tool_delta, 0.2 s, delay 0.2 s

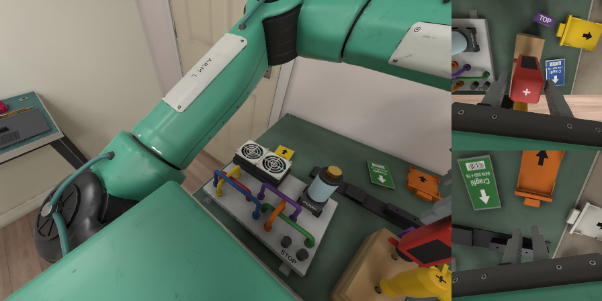R 579 358 241, 0 100 0, 94 0 -34, 16. L 345 263 83, 0 100 0, 61 0 -79, 58. Base. Camera 471, 0 71 70, 100 0 0

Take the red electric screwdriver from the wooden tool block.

R500500500 L500500529500500500500 B500500500
